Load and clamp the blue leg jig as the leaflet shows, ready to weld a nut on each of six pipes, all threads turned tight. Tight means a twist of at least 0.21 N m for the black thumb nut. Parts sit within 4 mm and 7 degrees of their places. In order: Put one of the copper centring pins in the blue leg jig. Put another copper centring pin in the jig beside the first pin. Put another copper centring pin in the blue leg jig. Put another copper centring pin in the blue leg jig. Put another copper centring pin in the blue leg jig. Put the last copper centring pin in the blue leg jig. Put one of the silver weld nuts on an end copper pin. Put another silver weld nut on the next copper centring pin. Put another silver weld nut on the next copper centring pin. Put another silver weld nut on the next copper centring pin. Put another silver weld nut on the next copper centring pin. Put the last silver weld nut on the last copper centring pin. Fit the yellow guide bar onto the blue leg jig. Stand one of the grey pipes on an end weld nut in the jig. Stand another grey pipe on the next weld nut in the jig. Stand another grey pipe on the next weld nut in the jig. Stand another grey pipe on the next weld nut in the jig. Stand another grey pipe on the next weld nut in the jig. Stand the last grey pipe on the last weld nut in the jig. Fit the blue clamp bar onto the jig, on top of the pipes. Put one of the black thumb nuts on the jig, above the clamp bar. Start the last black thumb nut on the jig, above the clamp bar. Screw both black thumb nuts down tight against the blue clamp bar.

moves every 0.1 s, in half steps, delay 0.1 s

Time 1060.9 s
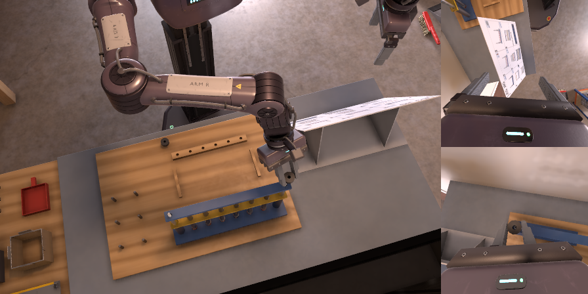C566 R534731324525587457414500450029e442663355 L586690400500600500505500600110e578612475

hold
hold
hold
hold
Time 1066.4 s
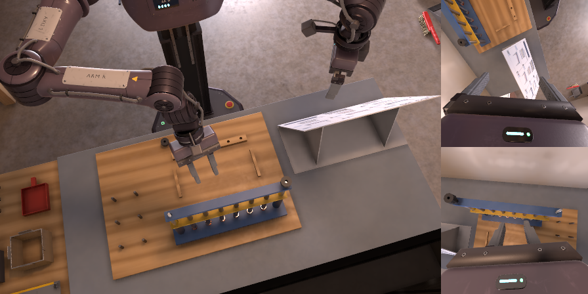C566 R475727325522587455410501457040e390658360 L553689374501600501525499597110e563612450

hold
hold
hold
hold
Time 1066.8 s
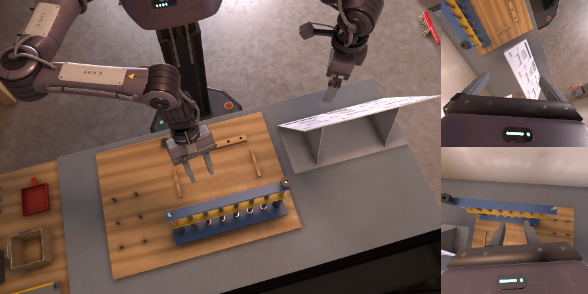C566 R479727326521587455409500458040e390658360 L557690374499600500525500597110e563612450

hold
hold
hold
hold
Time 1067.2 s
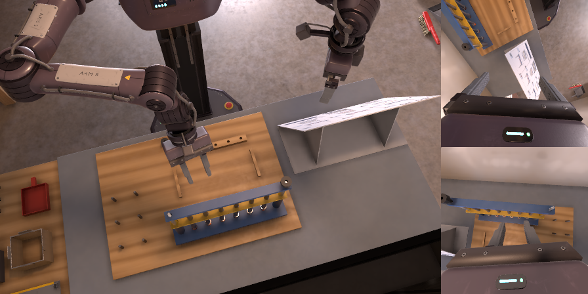C566 R476727325521587455409500458040e389658361 L554689374500600500526500597110e563612449

hold
R495508510502500500510
R485518521504498502500
R470534536508496504500
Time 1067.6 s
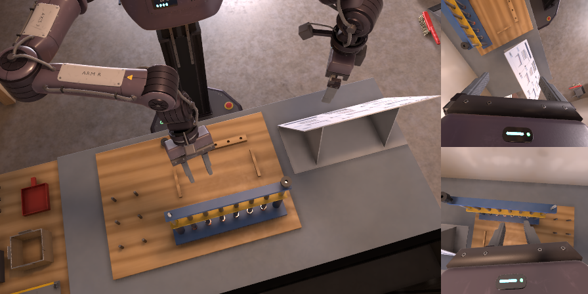C566 R476729327521587456410500457045e388659361 L556690374500600500526500597110e563612449

R461550550512496505500
R456562560514496507500
R454566563516494507500
R454568565516494507500
